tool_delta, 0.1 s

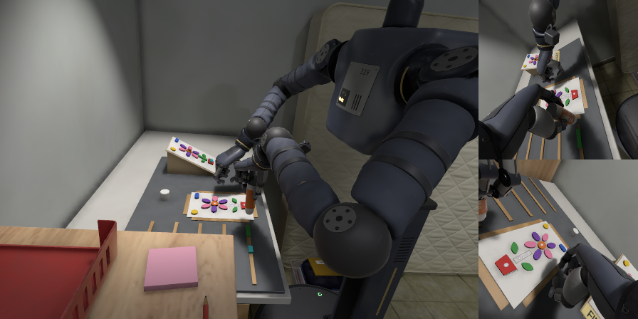R 0 479 875, 2 100 1, -91 2 -42, 10, tips 18 30 107, 18 64 108, 6 44 74, -10 41 66, -21 39 59. L 74 406 699, -1 100 1, 43 1 -90, 22, tips 16 -31 124, 24 -67 126, 7 -68 125, -10 -43 56, -22 -42 51. Base. Camera 531, 4 40 92, 100 -9 0

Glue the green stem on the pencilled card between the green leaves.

R538533500499500510499t500500499i499500500m500500499r499500499l500500499 L481551498500500500485t503474490i497514496m499512496r500500500l500500500 B500500500
